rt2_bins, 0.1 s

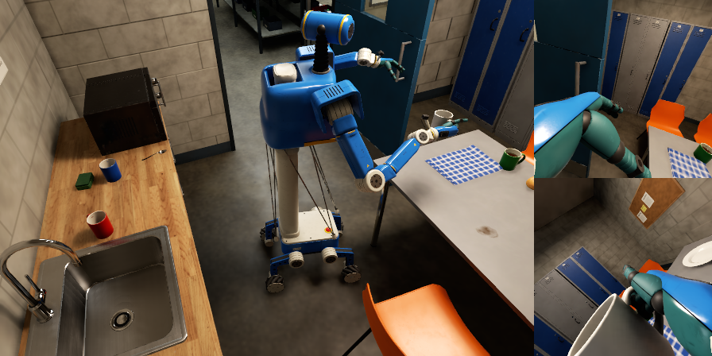R 657 -128 1092, 61 79 -2, 79 -61 -1, 0, tips 55 100 78, 22 46 56, 5 45 53. L 567 321 1134, 60 -54 -59, -67 -74 0, 96, tips 15 12 123, 21 -106 124, 4 -106 125. Base. Camera -293 -1462 2034, 3 76 -65, 99 -10 -7

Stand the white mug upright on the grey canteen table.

0 124 131 115 127 129 132 255 128 128 128 128 128 128 128 128 128 128 128 128 128 128 128 0 128 128 128 128 128 128 128 128 128 128 128 128
